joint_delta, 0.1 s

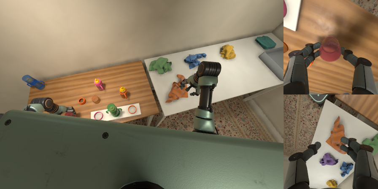R joints 10 3 106 4 -111 -49, 467 -244 248, 7 2 -100, 64 77 6, 51, tips 0 -35 145, 12 33 146, -12 34 146. L joints -29 55 80 60 -56 -58, 246 566 82, -2 -1 -100, -67 75 0, 47, tips 0 32 145, 12 -33 146, -12 -32 146. Torso joints 930. Base. Camera 112 10 874, 42 5 -91, 12 -99 0

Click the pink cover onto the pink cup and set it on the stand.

R500500500501500500501t500500500i500500500m500500500 L529543565514414548486t500487497i500511498m500511498 B500500500
